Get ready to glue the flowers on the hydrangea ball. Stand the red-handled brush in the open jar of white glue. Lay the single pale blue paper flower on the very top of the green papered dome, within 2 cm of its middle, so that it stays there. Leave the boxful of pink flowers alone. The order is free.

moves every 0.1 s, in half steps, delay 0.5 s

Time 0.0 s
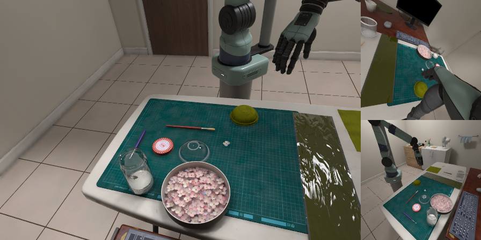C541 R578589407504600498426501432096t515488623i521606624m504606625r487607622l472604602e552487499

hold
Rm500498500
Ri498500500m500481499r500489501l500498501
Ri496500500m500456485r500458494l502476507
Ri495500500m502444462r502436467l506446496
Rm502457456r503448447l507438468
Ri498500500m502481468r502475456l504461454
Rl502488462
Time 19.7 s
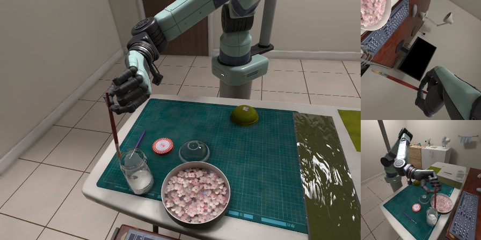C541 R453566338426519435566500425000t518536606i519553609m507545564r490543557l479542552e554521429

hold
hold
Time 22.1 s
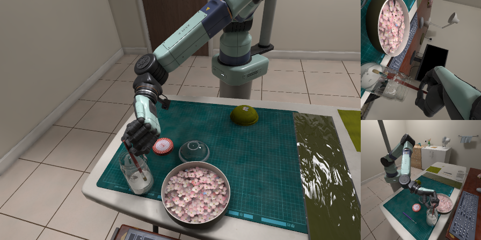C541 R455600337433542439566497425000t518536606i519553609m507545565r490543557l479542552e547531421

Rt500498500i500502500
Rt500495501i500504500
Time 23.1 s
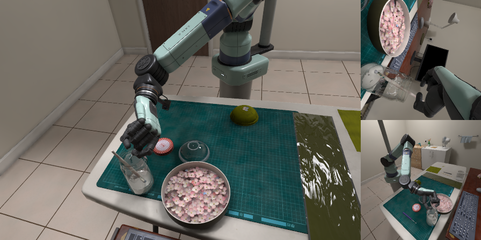C541 R455601337433542439566497425011t518528607i518563608m507544567r490542559l478540554e547532421

R560440573523500480500t498492505i498509507
R567444592530500475500t499488513i499518517l501499501
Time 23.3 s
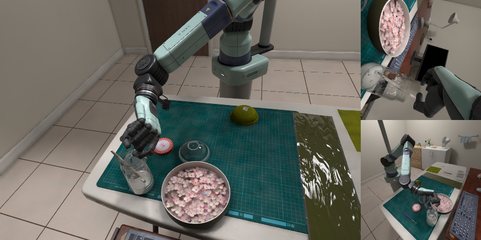C541 R455600337433542439566497425011t518529606i518565608m507543572r490541563l478540556e547531421

R560458592530500475500t499478517i499526516r500499501
R546472575526500477500t499474511
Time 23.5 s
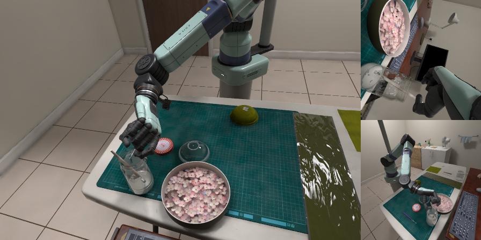C541 R456599338433543439567497425023t517521606i516573607m507543574r490541564l478540558e548529422

R528484552520500483500t501481505i501510501
R516492528t500491500i501504499
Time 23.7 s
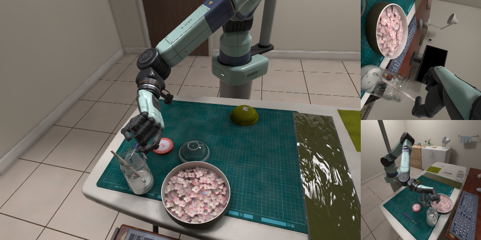C541 R460595342435547440567497425025t517519606i516575608m507544574r490541565l478540558e552523427

R506498513507500496500t500497499
hold
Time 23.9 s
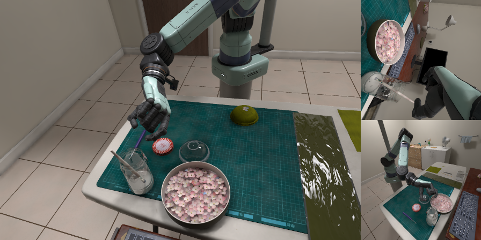C541 R465591349438556444566498425041t516511615i514589621m507544574r490541565l478540559e555516433

hold
hold
